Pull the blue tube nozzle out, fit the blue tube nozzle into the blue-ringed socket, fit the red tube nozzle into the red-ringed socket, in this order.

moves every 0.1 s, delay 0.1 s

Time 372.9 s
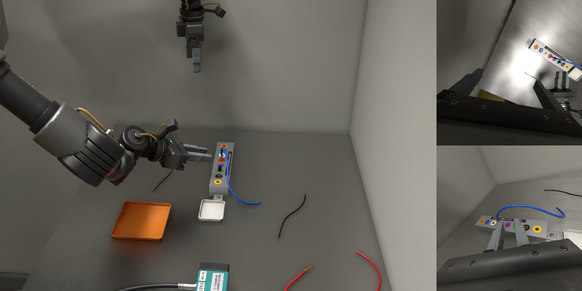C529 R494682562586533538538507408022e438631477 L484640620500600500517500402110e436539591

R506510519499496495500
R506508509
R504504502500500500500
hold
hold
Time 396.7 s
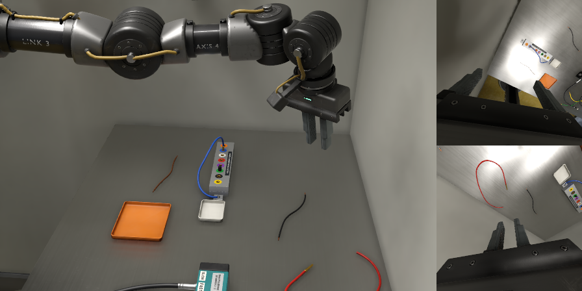C529 R546623469517597518427500569022e464576476 L484590620500600500517500401110e422509597

R500500500
R500501500 L499501500
R500504500e500501500 L499504500e501506499
R500509500e500507500 L500508500e501511499
R500513501e500513500 L500513500e501515500
R500518501e500518500 L500518500e500518500
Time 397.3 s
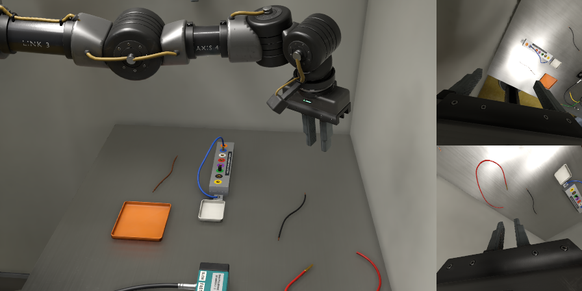C529 R546624469517597518427500568022e464577476 L483591620500600500517500401110e423511597

R500522500e500521500 L500523500e500522500
R500526500e500525499 L500526500e501525500
R500528500e500527499 L500528500e502526499
R500527500e500526499 L500526500e501525499
R500524500e500524499 L500525500e501524499
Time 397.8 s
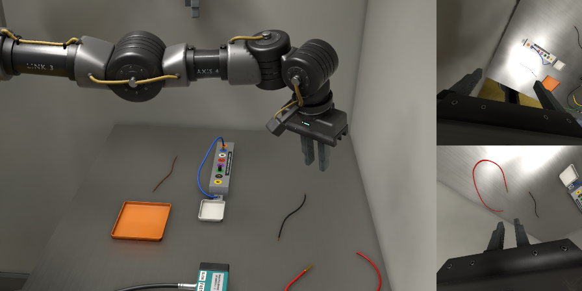C529 R546636470517597518427500569022e464588477 L484603620500600500517500401110e423522596

R500522500e500522500 L500523500e500523500
R499523500e500523500 L499523500e500523500
R499523500e500524500 L499523500e500523500
R500522500e500523500 L500521501e500522500
R500521500e500521499 L500521500e500522500
